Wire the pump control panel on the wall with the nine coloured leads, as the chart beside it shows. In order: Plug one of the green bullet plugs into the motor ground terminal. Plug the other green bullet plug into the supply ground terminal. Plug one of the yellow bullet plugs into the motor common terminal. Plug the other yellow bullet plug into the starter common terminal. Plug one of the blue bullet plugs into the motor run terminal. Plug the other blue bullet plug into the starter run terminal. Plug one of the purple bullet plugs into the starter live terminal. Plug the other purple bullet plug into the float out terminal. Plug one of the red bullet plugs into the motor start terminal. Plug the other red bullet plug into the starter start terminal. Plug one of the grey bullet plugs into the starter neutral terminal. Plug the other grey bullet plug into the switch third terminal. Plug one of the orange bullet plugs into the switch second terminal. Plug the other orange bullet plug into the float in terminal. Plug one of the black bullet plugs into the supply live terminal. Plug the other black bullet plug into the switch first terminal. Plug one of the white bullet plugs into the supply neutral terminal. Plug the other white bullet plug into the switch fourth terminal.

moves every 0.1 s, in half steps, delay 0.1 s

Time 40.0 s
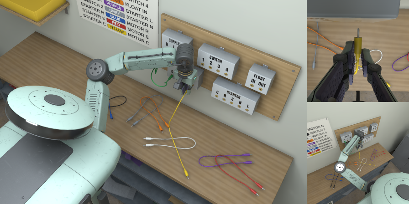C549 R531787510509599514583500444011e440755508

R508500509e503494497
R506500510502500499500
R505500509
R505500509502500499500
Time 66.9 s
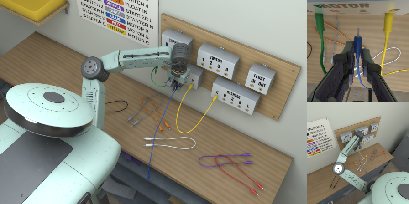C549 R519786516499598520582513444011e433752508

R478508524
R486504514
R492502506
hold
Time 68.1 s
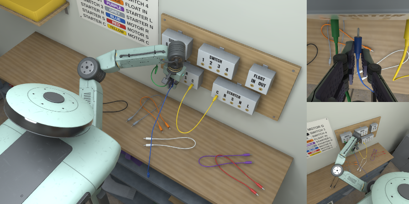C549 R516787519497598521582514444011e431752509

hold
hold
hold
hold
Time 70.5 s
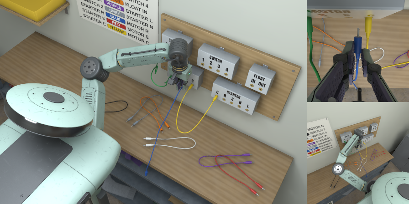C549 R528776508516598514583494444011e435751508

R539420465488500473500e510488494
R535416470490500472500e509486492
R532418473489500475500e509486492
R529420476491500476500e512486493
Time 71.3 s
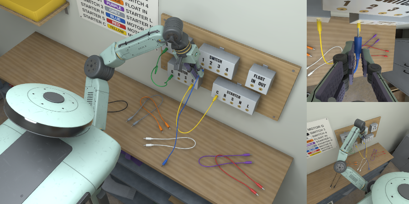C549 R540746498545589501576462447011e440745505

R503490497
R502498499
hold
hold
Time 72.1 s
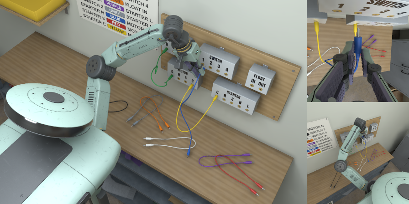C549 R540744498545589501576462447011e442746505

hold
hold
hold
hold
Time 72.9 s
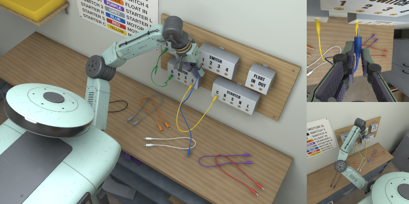C549 R538747497543590503577465447011e440746505

R448558488508502525500
R441566492510502528500
R441572498512502529500e473502502
R448574513514500530500
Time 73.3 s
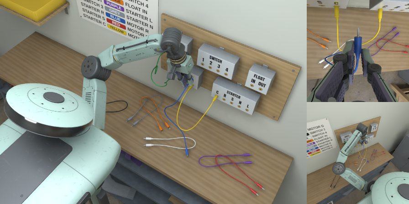C549 R526761496525596509581484444011e434748506

R455574525517500530500
R467572535518500527500
R481566542514500522500
R498558551510498515500e507508505
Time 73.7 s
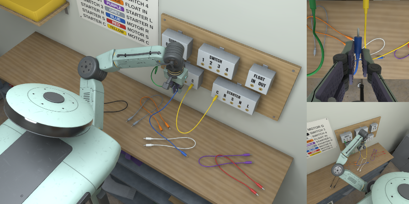C549 R519776503506598521582507443011e433750507

R512548555506498510500
R511536553504500507500
R499526545500500506500
R485518538495500504500
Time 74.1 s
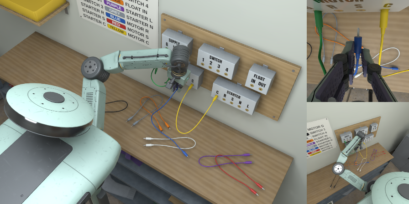C549 R520785514499597523582514444011e435753509

R477512532495500504500
R480506522
R486504514
R492500506
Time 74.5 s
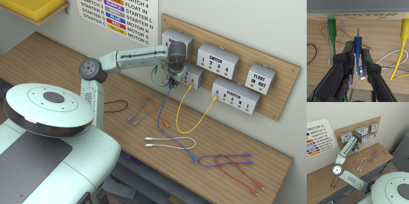C549 R516787519498598521582514444011e432755510

hold
hold
hold
hold
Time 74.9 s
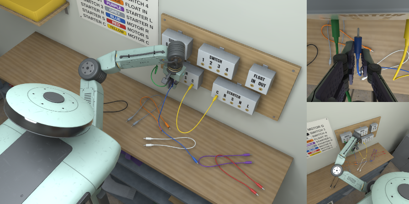C549 R516787519498598521582514444011e431755510

hold
hold
hold
hold
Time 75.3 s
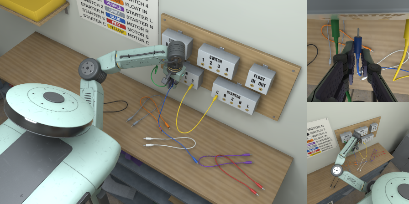C549 R516787519498598521582514444011e431755510

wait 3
R503502503500498500500
R506502508502498499500
R508500509e500494497
R508500509502500499500
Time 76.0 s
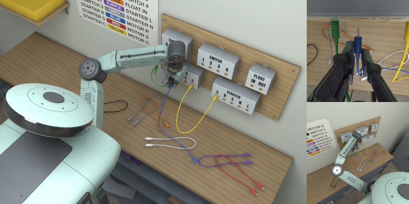C549 R517787520498598522582514445011e432755510

R505498509
R505500509
R506500510502500499500
R506500510
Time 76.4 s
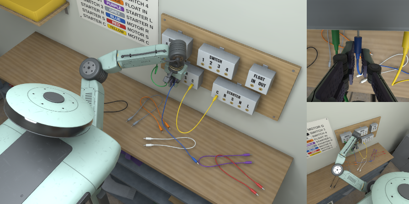C549 R518787522498598522582514445011e433754510

R507500512
R507500512503500497500
R509500514
R510500515
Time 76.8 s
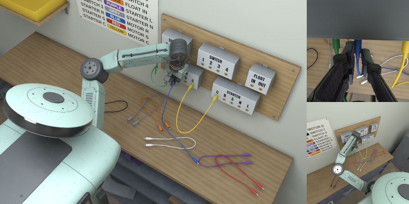C549 R519787523499597522582514445011e434755510

R511502517
R511502517
R510502515
R511502517
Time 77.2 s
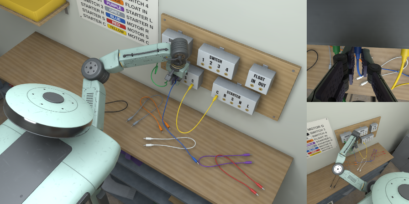C549 R519787524498598522582514445011e435755510

hold
R507504512
R504504507
R502502506
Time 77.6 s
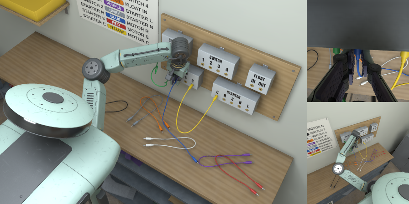C549 R520787525498597522582514445011e435755510

R502502506
hold
hold
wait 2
R501502502
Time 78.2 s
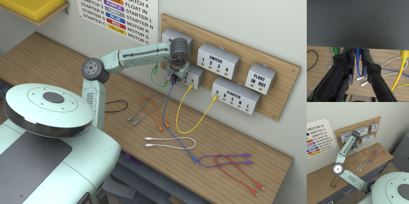C549 R520787525499597523582514445011e434755510

R499502498
hold
R497502497500500500510
R497502497498500501508
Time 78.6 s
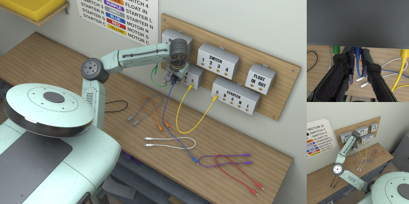C549 R519787525500597524582514445012e434755510

hold
hold
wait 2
R500492497
R498484491499500498500
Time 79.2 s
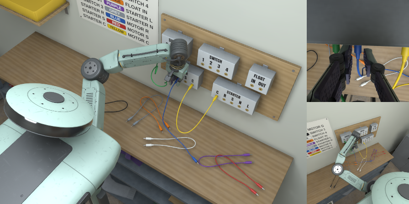C549 R519787524499597523582514445019e434755510

R499472483499500496500
R502466472498500494500e495482491
R512468456496500493500e502480490
R518476441496502493500
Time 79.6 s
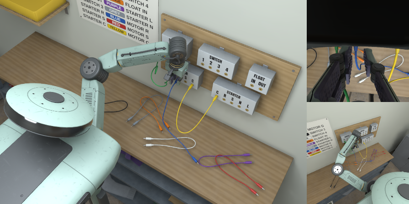C549 R520781520502598522583510445019e433752508

R514484423496502493500
R501490411496502493500
R483492402498504494500e485488494
R470498399499510498500e484486493
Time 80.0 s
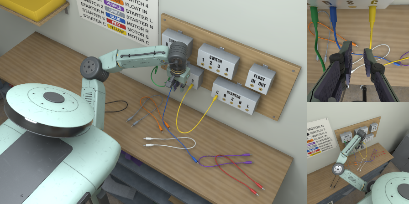C549 R521778502508598520582504443019e433750507

R474512401497524505500e499496498
R487528407496540511500
R499540412496556517500
R507548418496564517523
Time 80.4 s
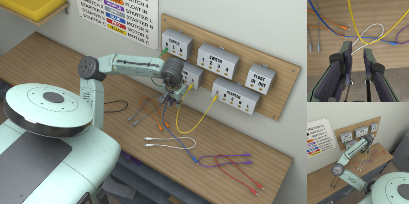C549 R517781481508598517567508426019e436751508

R515558430494568515500
R522568442493570514500e558546514
R531576456492568512500e553548513
R534580463491568508500e538536508
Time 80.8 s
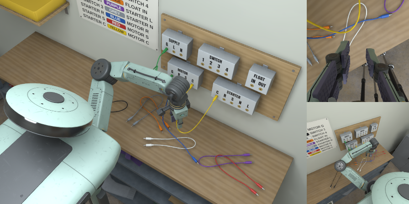C549 R521794467504599511522510403035e448760511

R536582465490568503500e532540507
R533580465490566501500e535558510
R529580463490566498500e536572512
R526582462492566496500e531570508
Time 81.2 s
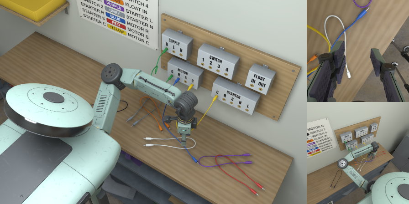C549 R528812459504600502472503404042e456772513

R520586470492564494500
R518588485492560494500
R519580510493550495500
R522570529496540495500e485554507
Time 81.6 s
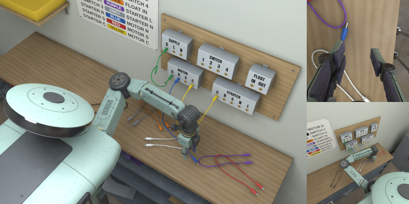C549 R533831454506600493431499427042e459788514

R524548535498526494500e485532507
R521528532499514496500
R514510520
R505504509500502500500
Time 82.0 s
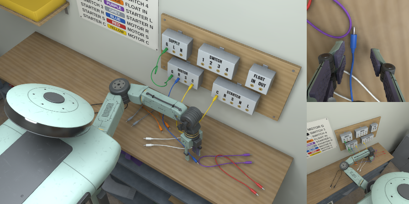C549 R537840461507599490420500440042e457793515

hold
hold
R502504499500502500477
R503512497500506500500
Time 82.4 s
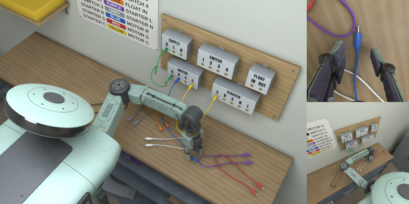C549 R538840462507599490419500441042e457793515

R503522497500506500500
R503528497500504500500
R502522499
R500514500
